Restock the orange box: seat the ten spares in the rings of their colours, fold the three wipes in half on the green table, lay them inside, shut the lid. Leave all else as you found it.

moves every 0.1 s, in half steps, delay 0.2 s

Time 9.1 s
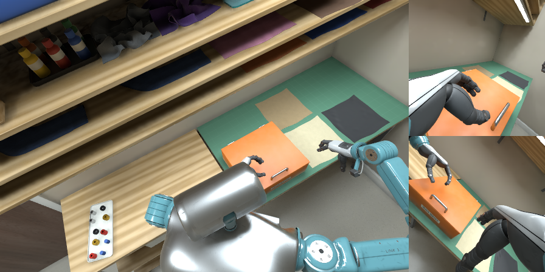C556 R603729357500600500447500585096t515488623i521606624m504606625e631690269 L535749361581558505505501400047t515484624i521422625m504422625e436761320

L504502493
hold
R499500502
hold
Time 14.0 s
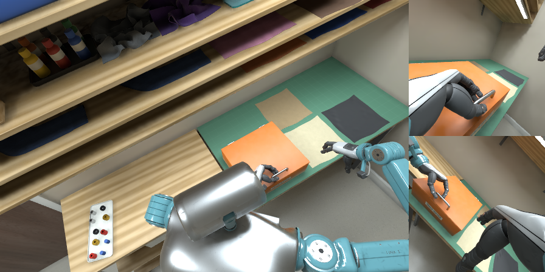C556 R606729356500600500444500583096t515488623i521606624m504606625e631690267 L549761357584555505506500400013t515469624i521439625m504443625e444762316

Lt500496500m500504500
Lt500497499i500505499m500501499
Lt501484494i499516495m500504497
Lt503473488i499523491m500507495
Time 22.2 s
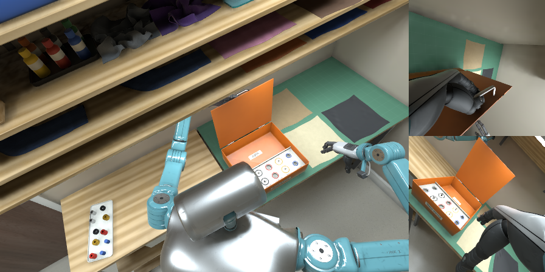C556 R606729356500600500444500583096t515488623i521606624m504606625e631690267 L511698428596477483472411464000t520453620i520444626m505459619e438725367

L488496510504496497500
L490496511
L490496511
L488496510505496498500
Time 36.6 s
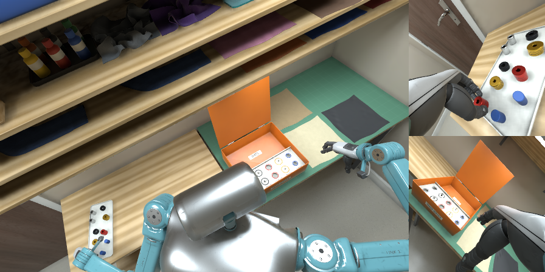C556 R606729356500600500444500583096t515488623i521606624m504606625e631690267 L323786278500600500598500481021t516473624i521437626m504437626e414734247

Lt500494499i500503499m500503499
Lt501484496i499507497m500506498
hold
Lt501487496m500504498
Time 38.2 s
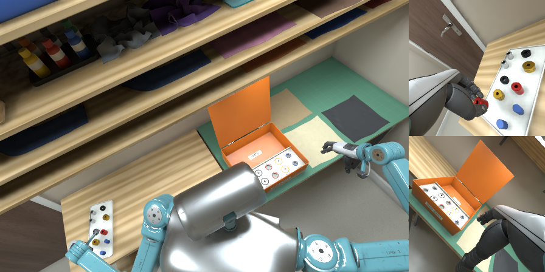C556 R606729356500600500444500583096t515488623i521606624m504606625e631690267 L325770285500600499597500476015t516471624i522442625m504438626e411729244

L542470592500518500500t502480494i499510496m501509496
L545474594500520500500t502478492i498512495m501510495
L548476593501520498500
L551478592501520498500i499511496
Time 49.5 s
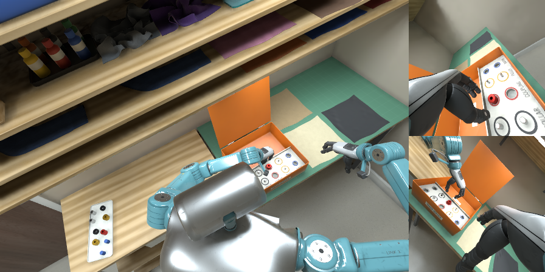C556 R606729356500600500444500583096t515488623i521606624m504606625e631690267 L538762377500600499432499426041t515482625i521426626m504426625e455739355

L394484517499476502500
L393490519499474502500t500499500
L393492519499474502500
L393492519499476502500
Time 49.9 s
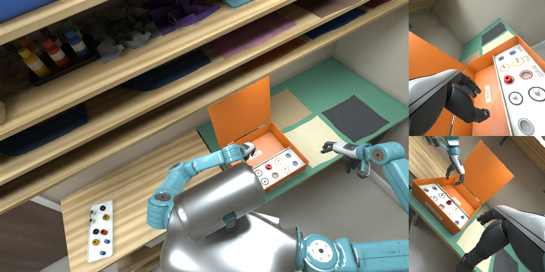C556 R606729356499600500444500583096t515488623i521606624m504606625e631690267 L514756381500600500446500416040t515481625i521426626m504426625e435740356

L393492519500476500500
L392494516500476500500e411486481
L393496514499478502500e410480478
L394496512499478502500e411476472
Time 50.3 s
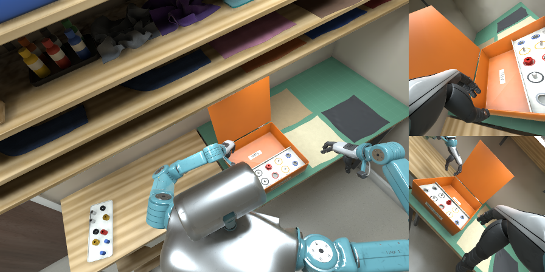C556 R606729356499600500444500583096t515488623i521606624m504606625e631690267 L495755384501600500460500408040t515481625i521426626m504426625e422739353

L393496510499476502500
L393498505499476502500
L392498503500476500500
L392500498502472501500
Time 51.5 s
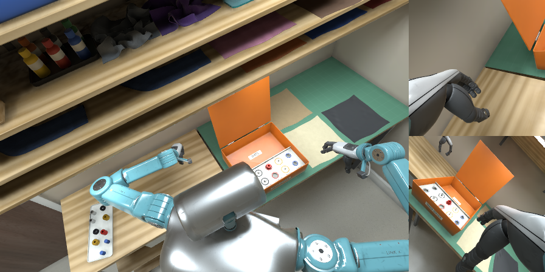C556 R606729356500600500444500583096t515488623i521606624m504606625e631690267 L434754385500600499510499401040t515481625i521426626m504426625e371703327

L456502494500488500500e496548449
L427502489500478500500
L402504481500472500500
L392504476501468503500
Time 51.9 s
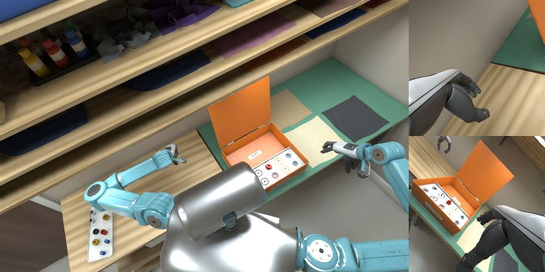C556 R606729356499600500444500583096t515488623i521606624m504606625e631690267 L424754384501600499520499402040t515481625i521426626m504426625e369709316

L393504468501468503500
L400504460499466502500
L404506451499466502500e519522411
L409508444499466502500e523518413
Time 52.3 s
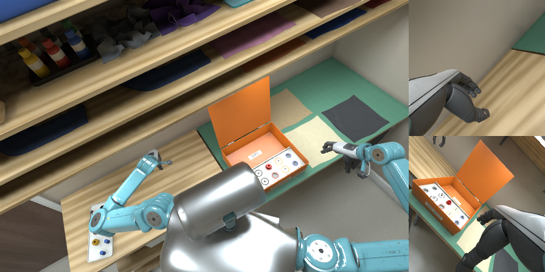C556 R606729356499600500444500583096t515488623i521606624m504606625e631690267 L402755377501600499542499409040t515481625i521426626m504426625e373722295

L413514437499464502500e527514413
L417518433499464502500
L421520430499466502500
L423522429502466501500
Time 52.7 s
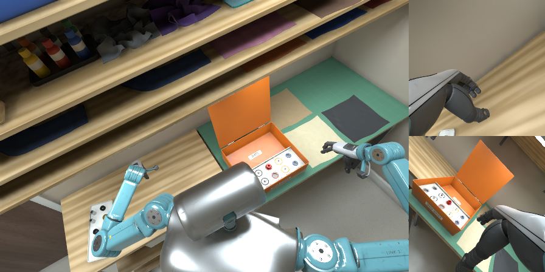C556 R606729356499600500444500583096t515488623i521606624m504606625e631690267 L384758364501600499564499423040t515481625i521426626m504426625e379725277

L427524426502466501500
L428524424499466502500
L428524424497468501500e545510449
L428522424500470500500e555526460
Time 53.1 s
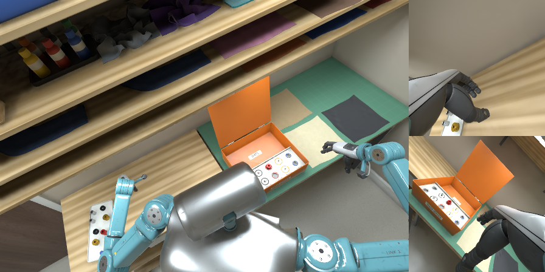C556 R606729356500600500444500583096t515488623i521606624m504606625e631690267 L368762349500600500581500441040t515481625i521426626m504426625e388727262

L429520423500472500500e555526465
L432518420499476502500
L434516416499480502500
L435518415499480502500
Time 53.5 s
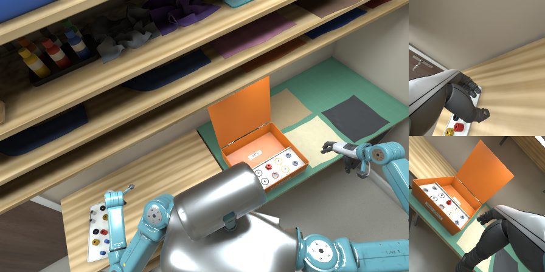C556 R606728356500600500444500583096t515488623i521606624m504606625e631690267 L355766335501600500590499457040t515481625i521426626m504426625e397730255

L437518415500480500500
L436522417500478500500
L439530425500480500500
L449538441499484502500
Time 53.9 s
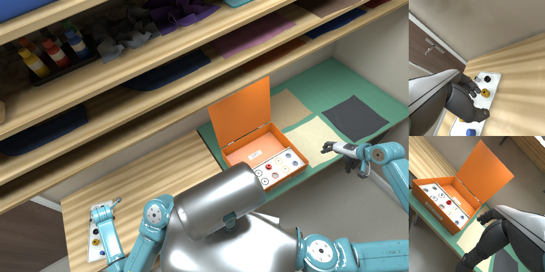C556 R606729356500600500444500583096t515488623i521606624m504606625e631690267 L341770317501600500595499470040t515481625i521426626m504426625e403728248

L462542459499490502500
L476540477499494502500
L487534489
L495526497
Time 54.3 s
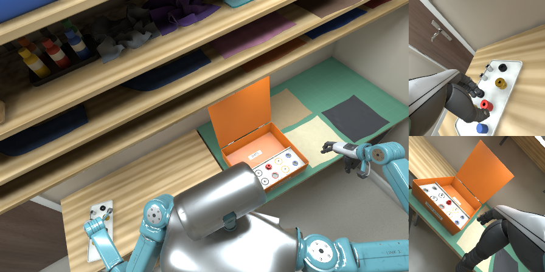C556 R606729356500600500444500583096t515488623i521606624m504606625e631690267 L331779305501600500598499481040t515481625i521426626m504426625e406730248

L498520499
L500518500
L500518500
L500516500
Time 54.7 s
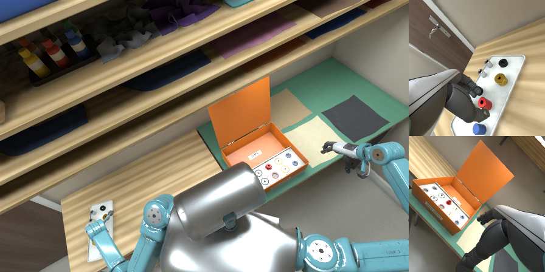C556 R606729356500600500444500583096t515488623i521606624m504606625e631690267 L330783304500600499598500481040t515481625i521426626m504426625e406731249

L500514500
hold
hold
hold
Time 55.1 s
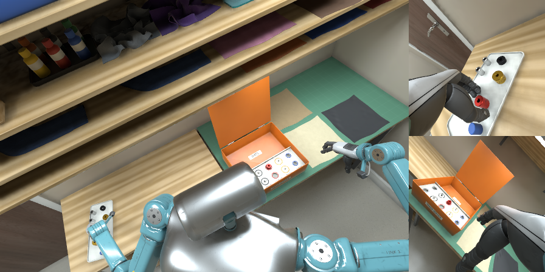C556 R606729356500600500444500583096t515488623i521606624m504606625e631690267 L330786304500600499598500481040t515481625i521426626m504426625e407733250

Lt500494500i500505500m500505500
hold
Lt500494500i500506500m500505500
Lt500494500i500506500m500505500
Lt500494500i500506500m500505500
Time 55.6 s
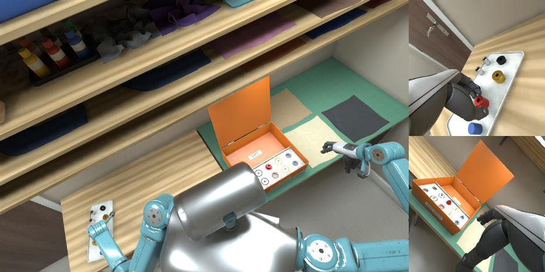C556 R606729356500600500444500583096t515488623i521606624m504606625e631690267 L330786304500600499598500481030t515476625i521430626m504430625e407733250

Lt500494500i500506500m500505500
Lt500497500i500506500m500505500
Lt500500499i500501499m500505500
Li500500499m500506500
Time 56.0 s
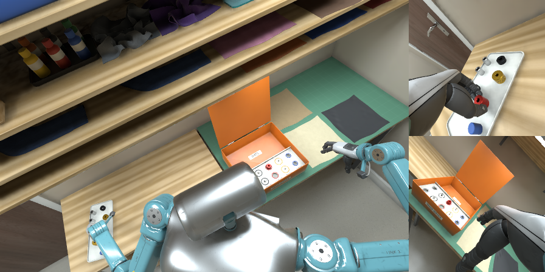C556 R606729356500600500444500583096t515488623i521606624m504606625e631690267 L330786304500600499598500481020t515471625i521436626m504436625e407733250

Lt501488497i500507498m500501499
Lt502480495i499512497m500503498
Lt501481495
Lt501481494i499513496m500505497
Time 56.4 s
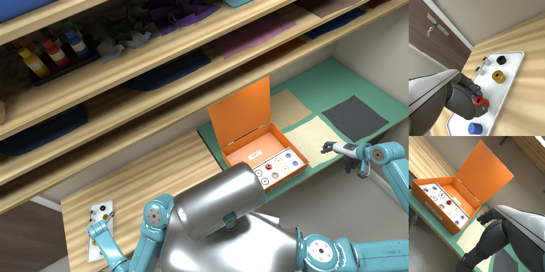C556 R606729356500600500444500583096t515488623i521606624m504606625e631690267 L330786304500600499598500481017t515470624i521437626m504438626e407733250

Lm500506497
Lt502481494i500514495
hold
hold
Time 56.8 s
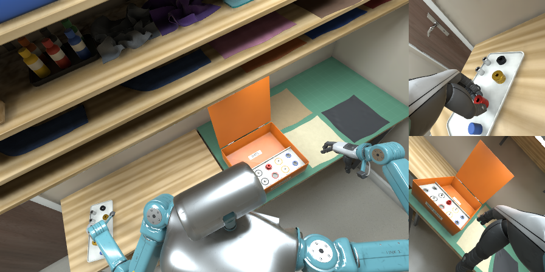C556 R606729356500600500444500583096t515488623i521606624m504606625e631690267 L330786304500600499598500481016t515469624i521438626m504438625e407733250

L500478500t502480494
L503454504t503479493i498514495
L508430515500506500500e482464482
L517420528500512500500t503478493i498515495
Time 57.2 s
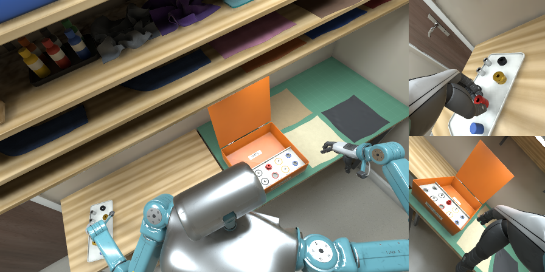C556 R606729356500600500444500583096t515488623i521606624m504606625e631690267 L330783304500600499598500481016t514469625i522438625m504438625e407732249

L532424549500516500500m501507498
L545440567501518498500
L555458578501522498500t503477492i500517494m501507497
L561468579500526500500t503475491i500518493m500508496e487522527
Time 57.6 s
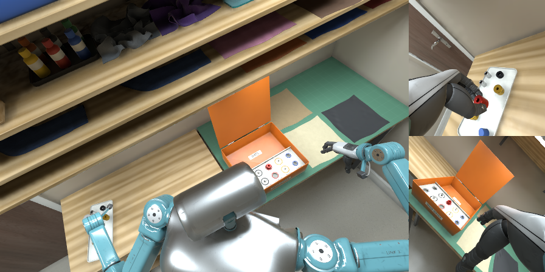C556 R606729356500600500444500583096t515488623i521606624m504606625e631690267 L336767314500600500596500471016t515469625i521437626m504438626e402725247

L564476578500526500500e489530532
L567478577500526500500
L569482576500526500500
L572484576501526498500
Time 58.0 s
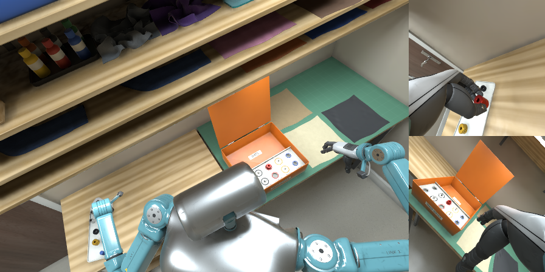C556 R606729356500600500444500583096t515488623i521606624m504606625e631690267 L350761331500600499589500453015t514469625i522439625m504438625e398729253

L573486574501528498500
L573484574500530500500
L573484574500530500500
L575484575501530498500e457496557
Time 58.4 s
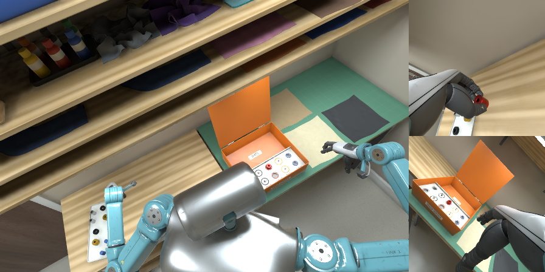C556 R606729356500600500444500583096t515488623i521606624m504606625e631690267 L363758344500600500579500439015t514469625i523439625m504438625e394730258

L576486573501530498500
L577486571501530498500
L577488569500532500500
L578488567500532500500
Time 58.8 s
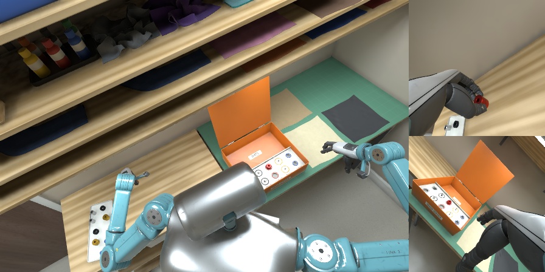C556 R606729356500600500444500583096t515488623i521606624m504606625e631690267 L381755362500600500562500421015t514469625i523439625m504438625e383730274

L582490565501532498500
L586490560501532498500t505475491m501507497e468478583
L590492553501532498500
L593494546500532500500
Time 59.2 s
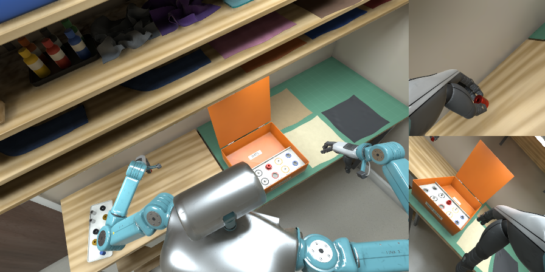C556 R606729356500600500444500583096t515488623i521606624m504606625e631690267 L396753374500600500545500410015t514469625i523439625m504438625e378728287

L598494537501532498500
L601494530501532498500
L605496522501532498500
L605496518501532498500
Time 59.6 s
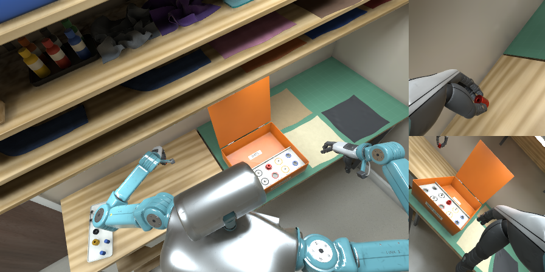C556 R606728356500600500444500583096t515488623i521606624m504606625e631690267 L418751383499600500520500402015t516469625i523438625m504438625e372720310

L592498512499526497500
L576498508499522497500e523502562
L575498506499522497500i497518493e543556548
L591498505501526498500e557570557
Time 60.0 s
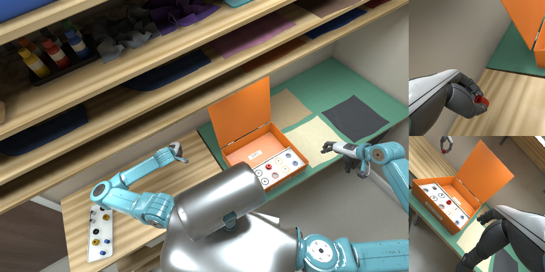C556 R606729356500600500444500583096t515488623i521606624m504606625e631690267 L435751386499600499503500400015t516469625i523438625m504438625e372710324

L603498504501530498500
L608498502501532498500
L607498499501530498500
L604498493500526500500
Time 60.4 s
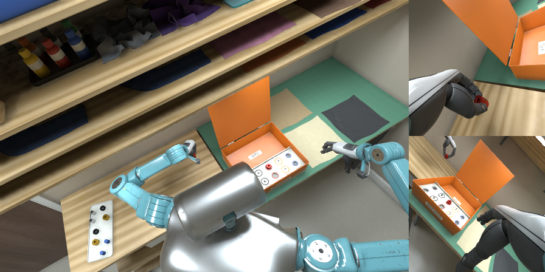C556 R606729356500600500444500583096t515488623i521606624m504606625e631690267 L455751387500600499483499401016t516469625i520438625m504439625e383723336

L605500487500522500500t502475491m500506498
L604502480501518498500
L602502474501518498500
L600502469500518500500
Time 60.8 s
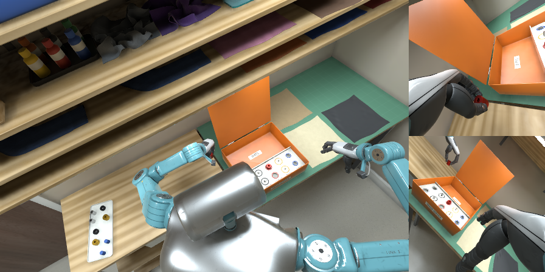C556 R606729356500600500444500583096t515488623i521606624m504606625e631690267 L480751384500600500464500407016t516469625i520438625m504439625e406735349

L599502466500518500500
L598504464498516499500
L598504464499516497500t501475491
L599506462501518498500e583502512
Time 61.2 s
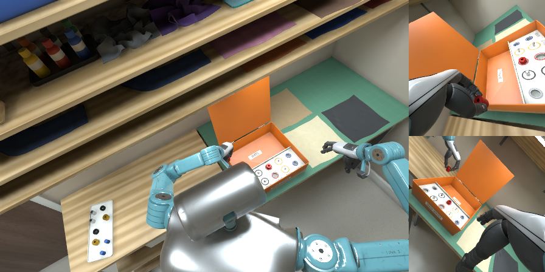C556 R606729356500600500444500583096t515488623i521606624m504606625e631690267 L498751378499600500454500411016t516469625i520438625m504439625e421739354

L597506461501518498500
L598508464500518500500
L599508466500518500500e576484508
L601508472501520498500e567464522
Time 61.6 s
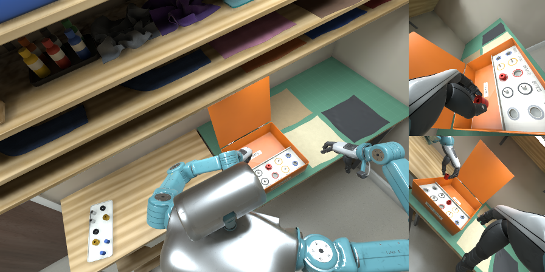C556 R606729356500600500444500583096t515488623i521606624m504606625e631690267 L521753369500600500442500419016t515469625i520438625m503439625e443740356

L598514477499520497500e565468514
L595530484498516499500
L587546491498512499500
L566556497501510498500
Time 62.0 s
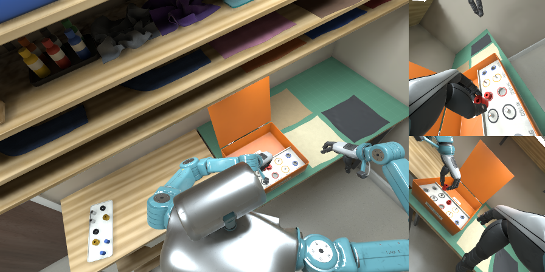C556 R606729356500600500444500583096t515488623i521606624m504606625e631690267 L542757365499600500432499427016t515469625i520438625m503439625e458735358

L542558501501508498500
L520552501
L504540500
L500522500
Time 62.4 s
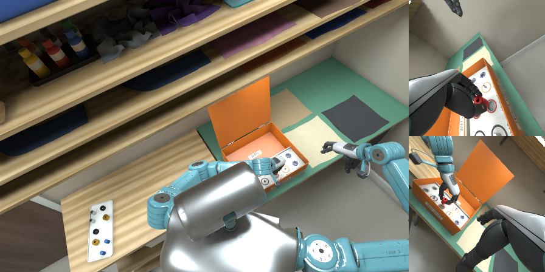C556 R606729356500600500444500583096t515488623i521606624m504606625e631690267 L552767364499600500428499431016t515469625i520438625m503439625e464736355

Lt501476491
hold
hold
hold
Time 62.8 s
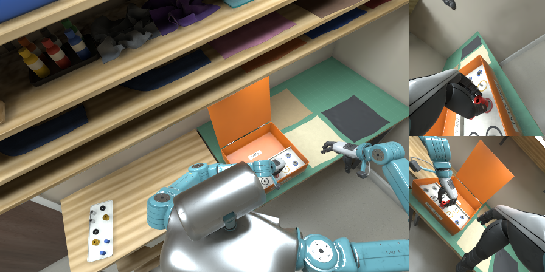C556 R606729356500600500444500583096t515488623i521606624m504606625e631690267 L552771364500600500428500431016t514469625i520438625m503438625e463738353

L500504500
L498508499
L498510499
L500508500
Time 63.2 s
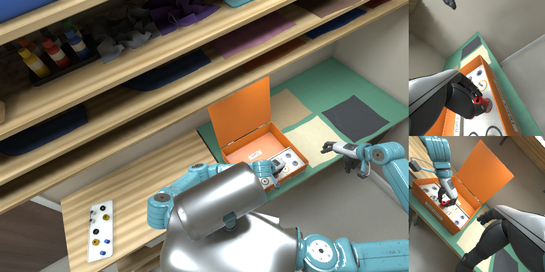C556 R606729356500600500444500583096t515488623i521606624m504606625e631690267 L552771364500600500428500431016t513469624i520438625m503438625e463738353

L499508502
L500510500
L500510500
L500510500
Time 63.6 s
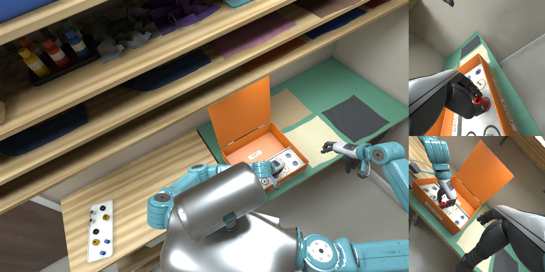C556 R606729356500600500444500583096t515488623i521606624m504606625e631690267 L552773364500600500428500431016t513469624i520438625m503438625e462739352

L500510500
L500510500
L500510500
L500508500
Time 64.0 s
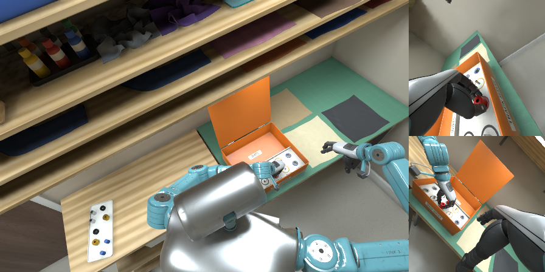C556 R606729356500600500444500583096t515488623i521606624m504606625e631690267 L552775364500600500428500431016t513469624i520438625m503438625e462739352

L498506499
hold
hold
L500500500t504477492
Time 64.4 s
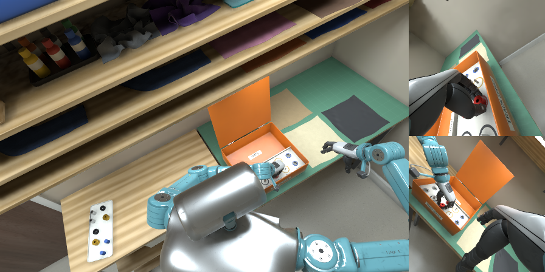C556 R606729356500600500444500583096t515488623i521606624m504606625e631690267 L552776364500600500428500431016t513469624i520438625m503438625e462740351

Lt502489497i500509497m501503499
Lt500501500i500499500m500499500
hold
Lt500501500i500498500m500498500
Lt500501500i500498500m500498500
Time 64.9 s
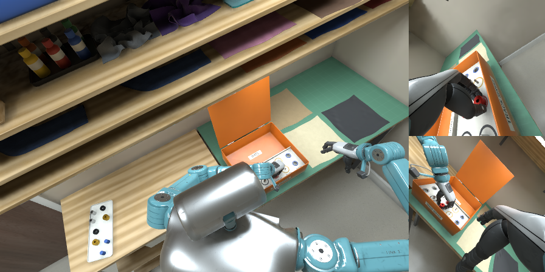C556 R606729356500600500444500583096t515488623i521606624m504606625e631690267 L552776364500600500428500431018t513470625i520437626m504437626e462740351

Lt500503500i500497500m500497500
Lt501508500i500492500m500492500
Lt502509500i501492500m500494500
Lt502505500i501495500
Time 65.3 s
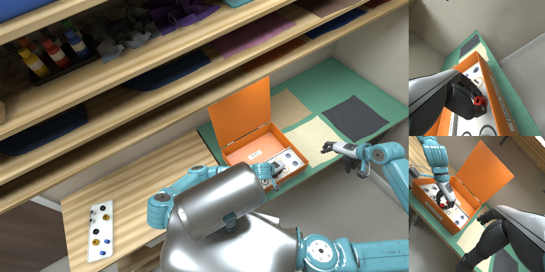C556 R606729356500600500444500583096t515488623i521606624m504606625e631690267 L552776364500600500428500431024t513473625i520434626m503434626e462740351

Lt501501500i501499500
Lt500499500m501500500
hold
Lt500499500
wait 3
Le500508491
Le503518479
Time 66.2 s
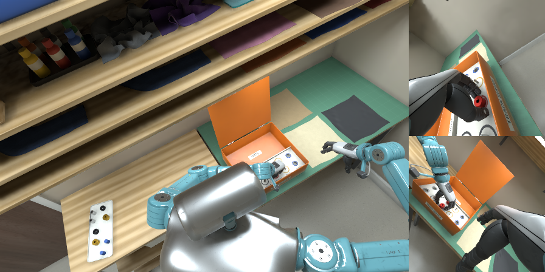C556 R606729356500600500444500583096t515488623i521606624m504606625e631690267 L552776364500600500428500431035t515478625i521428626m504429626e462740351

L500496500t500499500i500502500m500501500e505520476
L500478500e506508487
L495454502e505494504
L471434510500494500500e489488519
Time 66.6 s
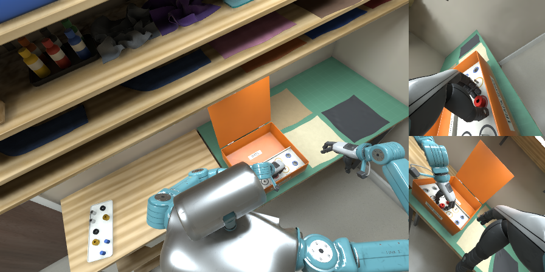C556 R606729356500600500444500583096t515488623i521606624m504606625e631690267 L552776364500600500428500431034t515478625i521429626m504429626e463743348

L443430517500488500500e471490523
L421440521501486498500e449496522
L407454526501484498500e435502519
L399472528498482499500e429512503
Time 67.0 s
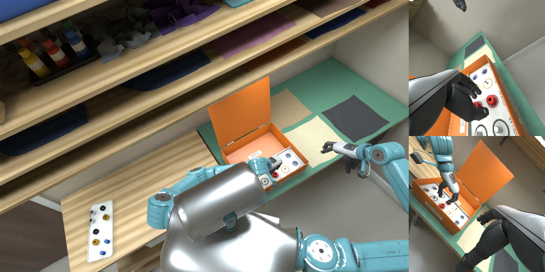C556 R606729356499600500444500583096t515488623i521606624m504606625e631690267 L544763366501600500432500427032t515477625i521430626m504430626e457741352

L396482529498480499500e427516495
L396488529500478500500e422512495
L396492531500476500500e419504496
L396492534500476500500
